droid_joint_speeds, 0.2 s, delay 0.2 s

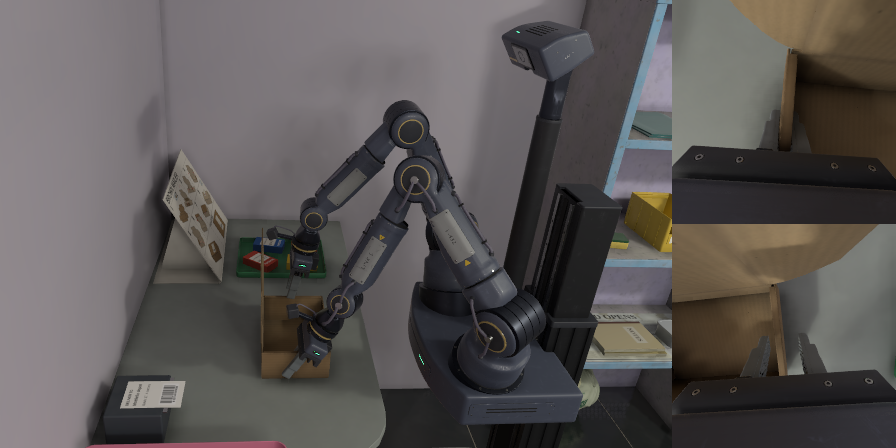R joints -38 39 -42 110 9 28 -3, 476 -180 91, 21 0 -98, -2 -100 0, 35. L joints -53 60 -39 116 1 -7 30, 490 57 23, 53 0 -85, 1 -100 0, 10. Torso joints 505. Base. Camera 552 1126 908, -12 -90 -43, -99 10 7

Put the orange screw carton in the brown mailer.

[0.35, -0.07, -0.29, -0.01, 0.08, 0.05, 0.20, 0.54, -0.02, -0.86, -0.01, -0.23, -0.21, 1.38, -0.26, 0.76, 0.002, 0.000, 0.000, 0.00]
